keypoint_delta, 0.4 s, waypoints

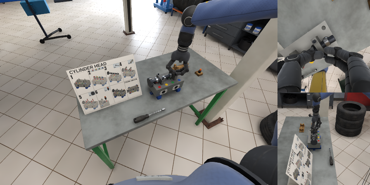R 255 566 666, 0 100 0, 98 0 -19, 1, tips 0 -11 159, 15 10 160, -15 14 161. Base. Head -12 49. Camera 1541, 0 76 65, 100 0 0

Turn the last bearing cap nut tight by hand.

R504500500509500506492500492t500504497i500496498m500493497 B500500500
